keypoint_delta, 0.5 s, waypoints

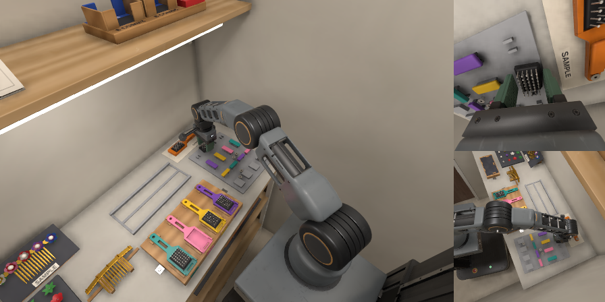R -91 721 712, 0 100 1, -68 -1 74, 48. Base. Camera 759, 0 73 68, 100 -1 0

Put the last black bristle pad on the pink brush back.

R500498500468499535532499465
